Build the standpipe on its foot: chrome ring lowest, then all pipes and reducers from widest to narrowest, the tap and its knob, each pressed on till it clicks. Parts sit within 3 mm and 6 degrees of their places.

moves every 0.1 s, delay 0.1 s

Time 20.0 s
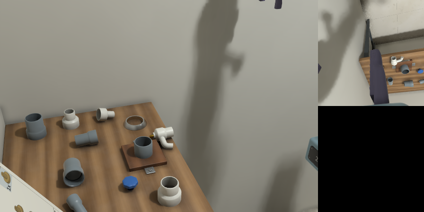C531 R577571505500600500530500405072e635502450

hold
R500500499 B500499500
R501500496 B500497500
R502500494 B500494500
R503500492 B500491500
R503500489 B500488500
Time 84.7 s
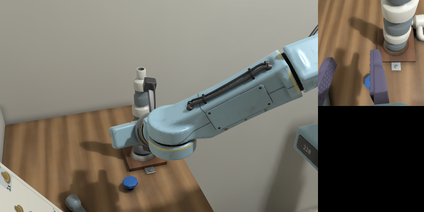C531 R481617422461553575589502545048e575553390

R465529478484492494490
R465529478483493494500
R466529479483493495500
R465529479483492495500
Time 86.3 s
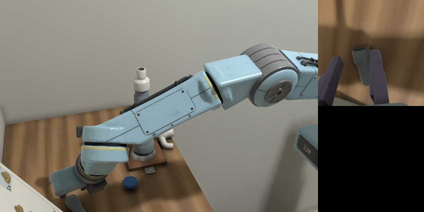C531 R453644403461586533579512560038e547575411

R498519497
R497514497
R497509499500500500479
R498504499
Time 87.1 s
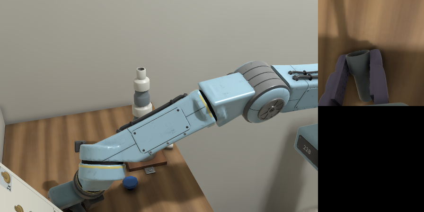C531 R451651402462586533579512560028e545584411

hold
R500498500
R501488501497501500500
R502476503493503499500
R503467509488505498500
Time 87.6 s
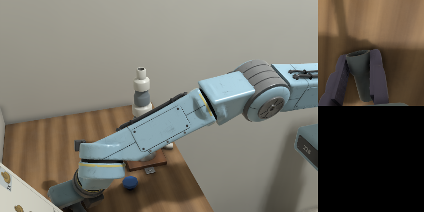C531 R451650402462587532580513559027e545582411

R504466514484507498500
R505467518482508497500
R505469518482508497500
R505471519483508497500
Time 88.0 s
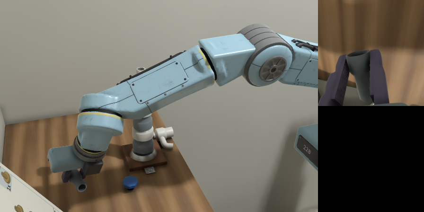C531 R453635407467593516585522547027e546567421

R506471519483508497500
R505472519482507497500
R505472520482507498500
R505471520483508498500
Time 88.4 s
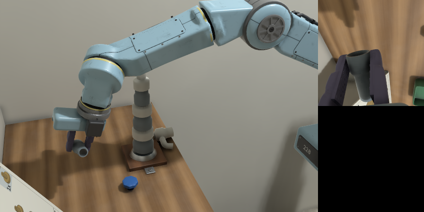C531 R455622415471596495591529530027e547554435

R505471518483508497500
R505472519482507497500
R505472520482507497500
R505470520482508497500e509487527
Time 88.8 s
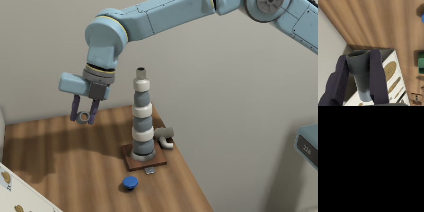C531 R457610424473592473594531512027e550546449

R505471519483508497500
R504471519483507498500
R505471520482507498500
R507472518482508497500
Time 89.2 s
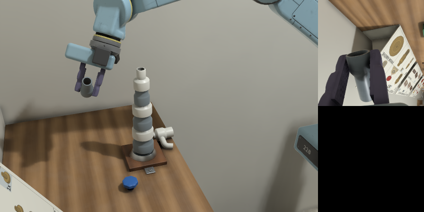C531 R459597432472584453596528493027e554541461

R510475516483508497500
R515479514483508498500
R520482512482507498500
R525487508482507497500
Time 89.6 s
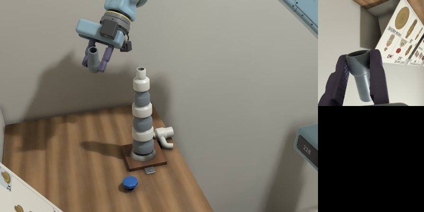C531 R464586439468570436595520474027e561535472

R531492505483507497500
R539498501483507498500
R543503498483507498500
R535504497487505498500
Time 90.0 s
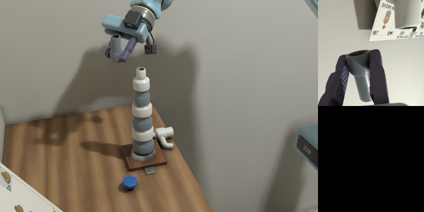C531 R477582442462553424591508460027e573526481

R524503498492503498500
R512502499496502499500
hold
hold
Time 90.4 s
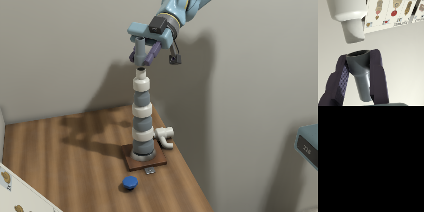C531 R488583441458542420589500454027e581521484

R500501500500499500500
R500500500
hold
R500501500
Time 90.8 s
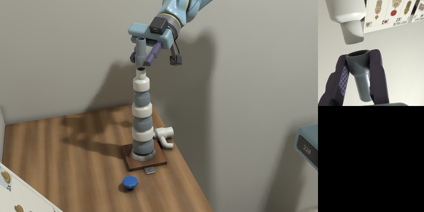C531 R489583441458542419589500454027e581522485

R500505499501500499500
R499508499502500499500
R499511499502500499500
R500512500
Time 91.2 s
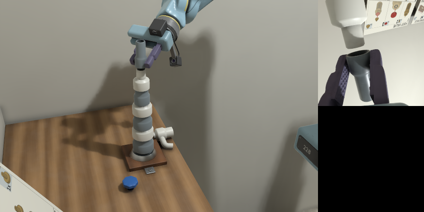C531 R488585441459544420589500454027e580522484

R500512500
R500512500
R499512499501500499500
R499511498
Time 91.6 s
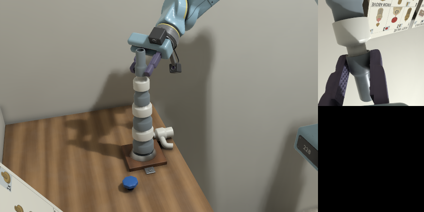C531 R488590441459545420589500454027e578524486

R499510498501500498500
R499511498
hold
hold
R500505499501500499500
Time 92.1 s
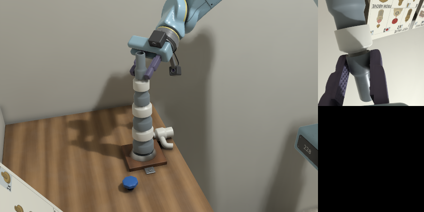C531 R488591441459545421589500454027e577524486

R500500501500500500500
R500498501
hold
hold
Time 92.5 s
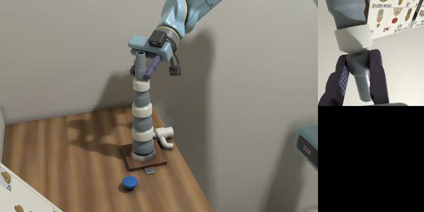C531 R488591441459544420589499454027e578524486

hold
R500498501501500501511
hold
hold
R500500500500500500500
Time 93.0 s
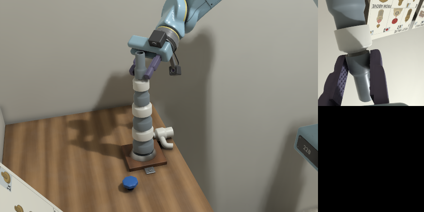C531 R488591441459545420589500454034e578524486

R500501500
hold
hold
R508503509502503497500
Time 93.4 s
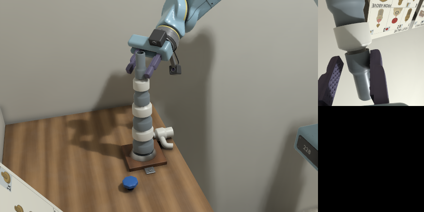C531 R488591441459545420589500454039e578524486

R515507517504506494500
R518514521506508491500
R515521521508510488500
R513525518508511487500
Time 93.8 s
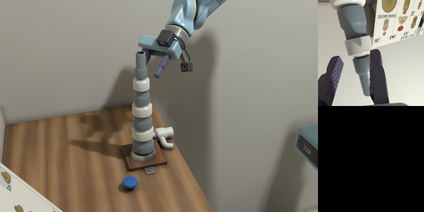C531 R494595448457554428584494446039e583521485

R512527514509511487500
R510529512509511487500
R510529511509511487500
R508530510509511487500
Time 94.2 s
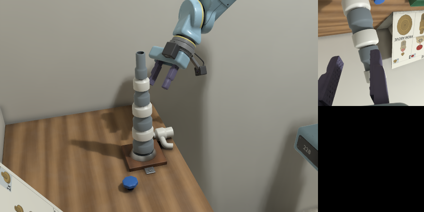C531 R499607454458571443571487431039e583519480

R507530508509511487500
R506531507508511487500
R506531507508511487500
R506531506509511487500
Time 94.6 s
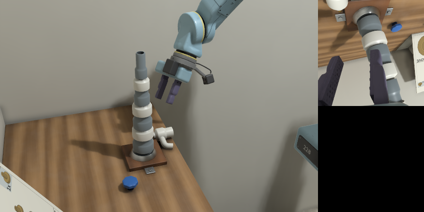C531 R502621458466585459555483419039e579520473

R506531505509511487500
R506531506509511487500
R506530506509511487500
R504523504507509490500
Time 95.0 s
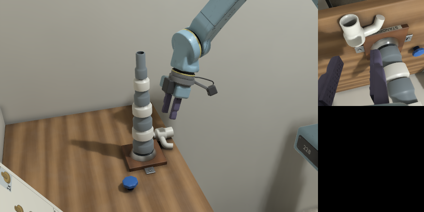C531 R505634461478595476538485409039e571524463

R502515503505505494500
R502507502502502497500
R501502500
hold
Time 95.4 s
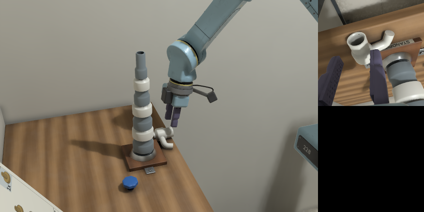C531 R506640462485597482530488405039e566528457

hold
R498513498499501498500e490509497
R496524497499501497500
R495524497499500498500
R497514500499500499479
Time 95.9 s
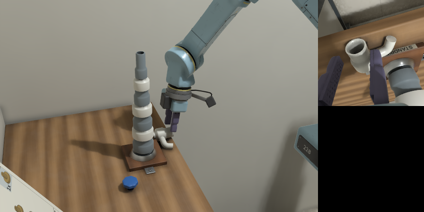C531 R505646461487597482529486405039e562532456

R499507501
R499502501
hold
hold
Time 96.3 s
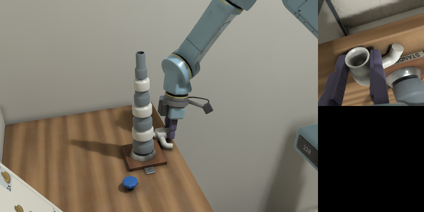C531 R504649461488597481529485405028e559535457

hold
R499488500500501504500
R499474499500501508500
R499463499499502512500
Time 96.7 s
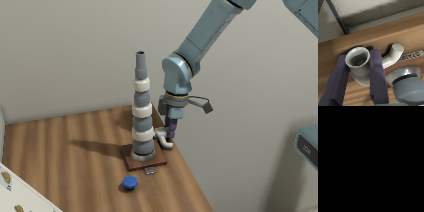C531 R504648461486597481529486405028e560534458

R498459499498503516500
R497459499498503518500
R497462498498503517500
R497470498498503515500
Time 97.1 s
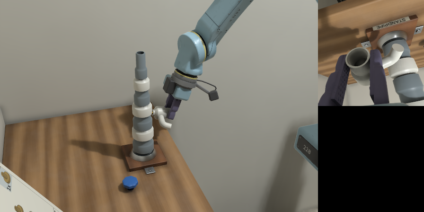C531 R503631461464591480528490404028e574522463

R499476499498502512500e522489521
R499479499498502511500e519492520
R498481498499502509500e516495520
R499486500499502507500e512497517
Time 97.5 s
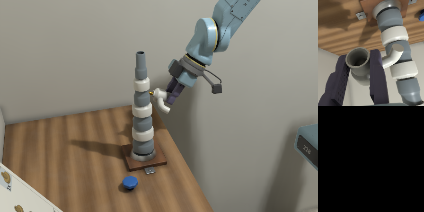C531 R502619460446582480526493404028e584516472

R500489500499501505500e509497509
R500490499499500505500e507495496
R500489500500501505500
R499490499500501505500
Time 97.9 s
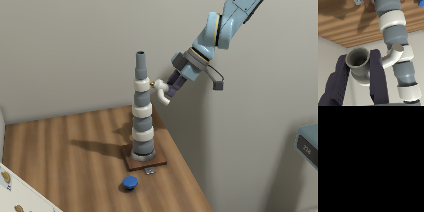C531 R502614460439577480525494403028e589515476

R499489500500501505500
R499484500499501508500
R499474499498502513500
R499465499498503517500
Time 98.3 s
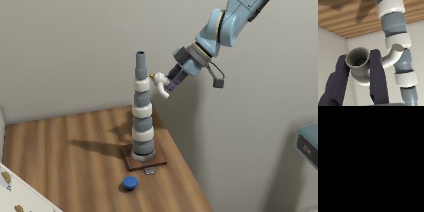C531 R502609460432571480523496403028e592512468

R498462499498504518500
R498463499498504518500
R499464499498504518500
R499468499499503516500
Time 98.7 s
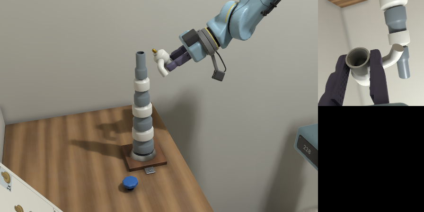C531 R501593459415550483519498402028e600508461

R498478498499502512500e507498491
R497485497499502509500e502500487
R497488497499501507500e500500483
R498487498499501507500e499500481
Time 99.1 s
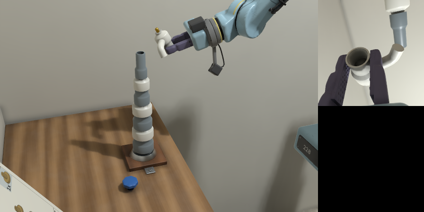C531 R501582459407533486515500401028e604506457

R497489497499501508500e497502479
R496491496499502508500e494504476
R495491495499502508500e494504475
R495490494499502508500e493505476
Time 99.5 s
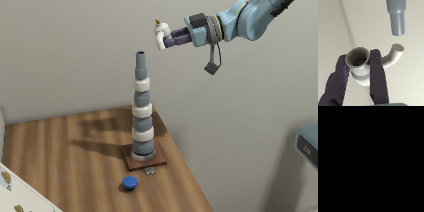C531 R499577457403522487513500401028e603507448

R494490494499502508500e493506475
R490490489499502511500e485513462
R484490482499503516500e476522448
R477494474498503518500e469533440
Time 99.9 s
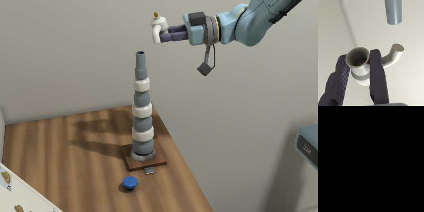C531 R496573454401508490510501401028e599510435

R474499472498503518500e467540440
R477503476499503514500e473539449
R484504482499503510500e482533461
R492502491499501506500e491520478
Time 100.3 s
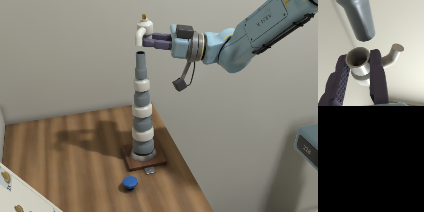C531 R486572443401484494506501400028e587525411

Re497508492
hold
hold
R500505500e498504495
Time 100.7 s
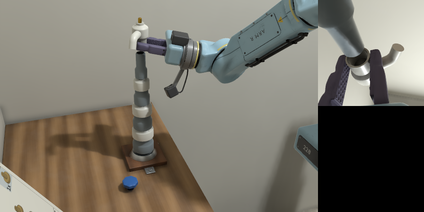C531 R485572441402479495505500400028e585531405

R500509499501500499500e496510490
R499511498e494513487
R500512499e493515487
R500513500e493516487
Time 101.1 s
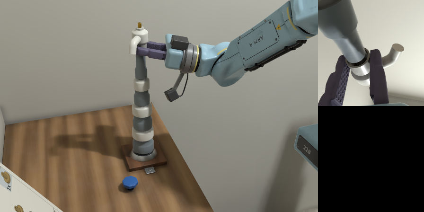C531 R484575440402480495505501400028e583534402

R500512500e493517487
R501511500499500499500e495514489
R501511500e497512490
R501509500499501498500e498511491
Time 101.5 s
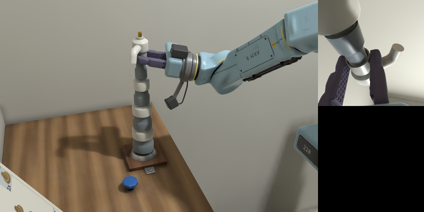C531 R485580440402480495505500400028e580541396

R500511500e499509492
R501510500499500497500e499506496
hold
R500510499
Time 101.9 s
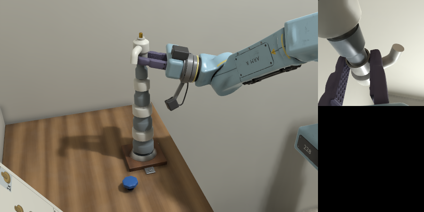C531 R485581441402479495505500400028e580545393

hold
R500509499
R499504499501500498500
R499499499501500500500e501505495
R499498500501500500500e501505494
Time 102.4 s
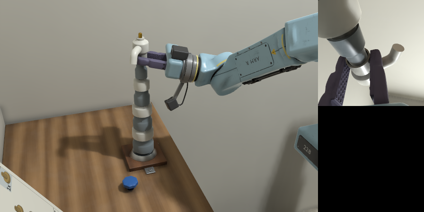C531 R484581440402480495505500400027e580545393

hold
hold
R500498500
R500498500501500501511
hold
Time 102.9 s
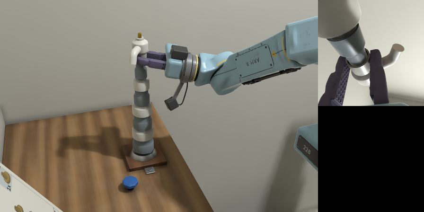C531 R484581440402480495505500400028e580546392

hold
hold
hold
R500501497e501503496
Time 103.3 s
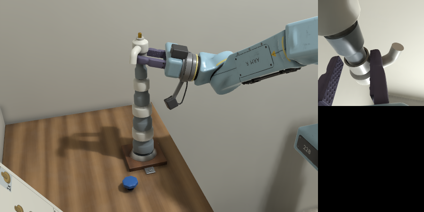C531 R484580440402479495505501400039e580546392

R500501495e502506493
Re502505494
hold
R500500500
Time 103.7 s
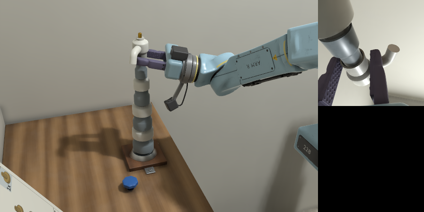C531 R484580439402480495505501400039e581548390

hold
R502501500
R512504500500499497500e507502493
R522507498501499494500e514505486
R527513490502498489500e522507479
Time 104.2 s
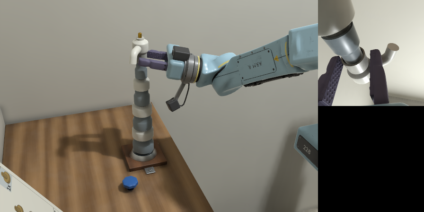C531 R486581439402481495505501400039e582548388

R527520482502497485500e527508476
R520523475503497483500e528510476
R511524470503497483500e527510479
R504525468503497483500e523502488
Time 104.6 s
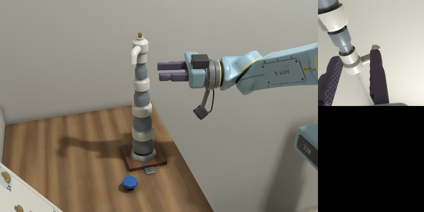C531 R497589432400502490510503401039e593552379

R500526469503496483500e517492498
R497528472503496483500e510487504
R495530476503497483500e503488507
R493532480503497483500e495489510
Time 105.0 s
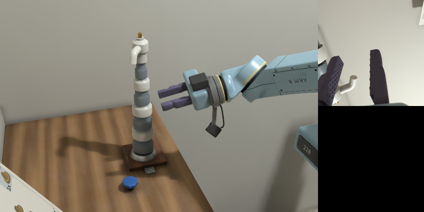C531 R498600419405527486516504401039e600550376

R491535485503496483500
R490536490503496482500
R489538494503497482507
R488539497503497483500
